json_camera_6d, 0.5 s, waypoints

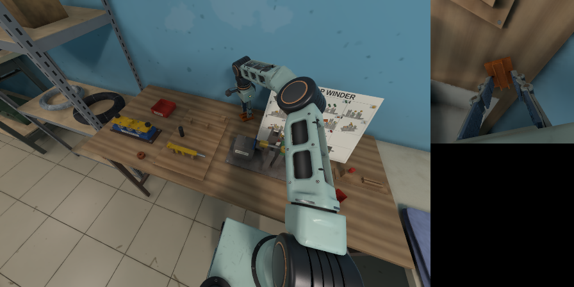R 180 -183 895, 24 50 84, -38 -75 55, 42. Base. Camera 642, 0 -60 -80
{"arm": {"position": [0.180, -0.183, 0.895], "rotation": [-0.896, 0.445, -0.010, -0.377, -0.746, 0.549], "gripper": 0.042}, "base": [0.000, 0.000, 0.000]}

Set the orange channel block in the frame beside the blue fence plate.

{"arm": {"position": [0.181, -0.178, 0.902], "rotation": [-0.894, 0.449, -0.009, -0.381, -0.746, 0.546], "gripper": 0.042}, "base": [0.000, 0.000, 0.000]}
